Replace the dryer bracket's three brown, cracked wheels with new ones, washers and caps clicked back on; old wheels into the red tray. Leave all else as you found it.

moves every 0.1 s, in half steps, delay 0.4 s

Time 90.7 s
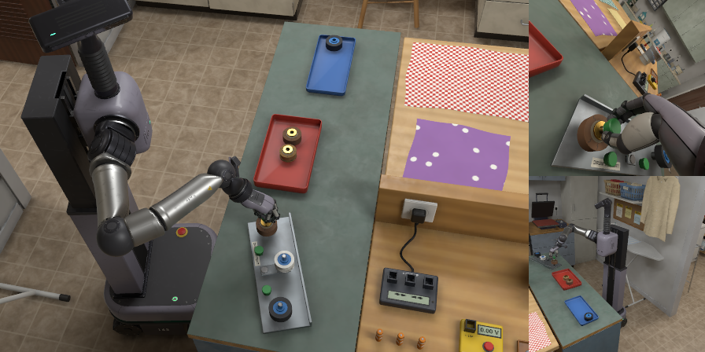C553 R477848475500600500596500473014t512526604i519552605m505553605r491536547e394802434

R541526433500490500500
R536570442500492500500
R524592459500494500500t501514496i499493498m500493497
R511596482t501513496i499494498
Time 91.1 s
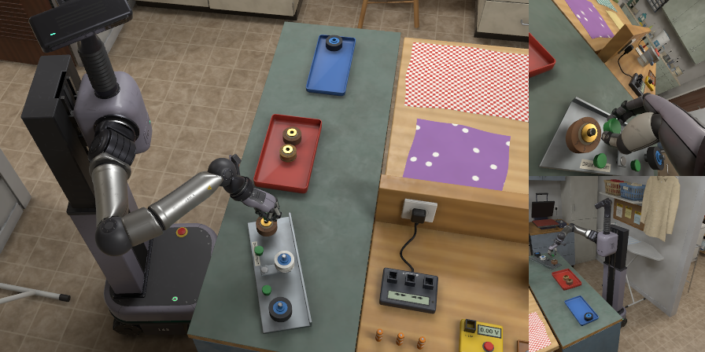C553 R478843473500600500597500474014t512526604i519552605m505553605r491536547e394801434

R504586495
R499562502
R498542501t501509498i500496499m500495499
Rt500503499i500498499m500498499
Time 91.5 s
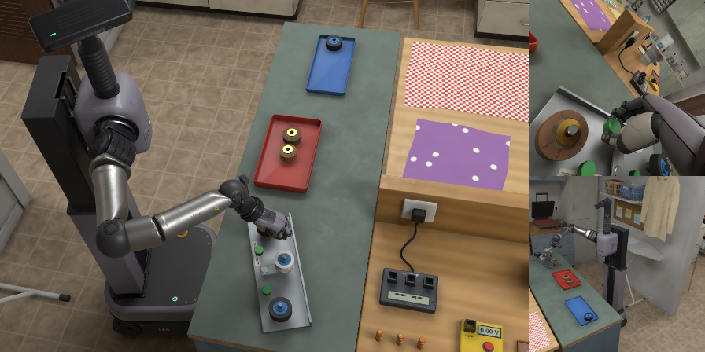C553 R484851463500600500598500479014t512525604i519552605m505553605r491536547e393803434

Rt500499500i500501500m500501500
Rt500498500i499502500m500502500
Rt500497500i500503500m500503500
Rt500496500i500504500m500504500
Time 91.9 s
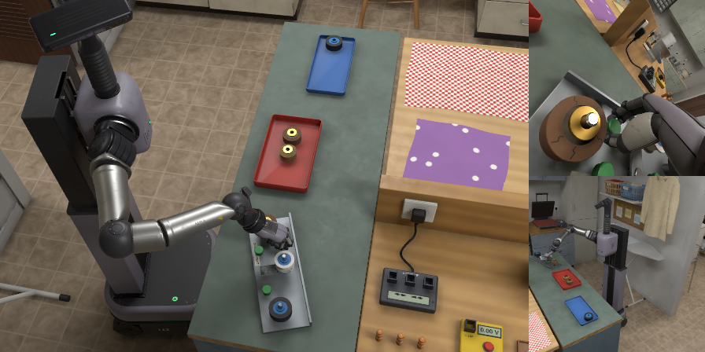C553 R484863462500600500598500480015t512525604i520552605m505553605r491536547e395804434

Rt500495500i500506500m500506500r500499504
Rt501497500i500505500r500498505
Rr500498506
Rr500499504
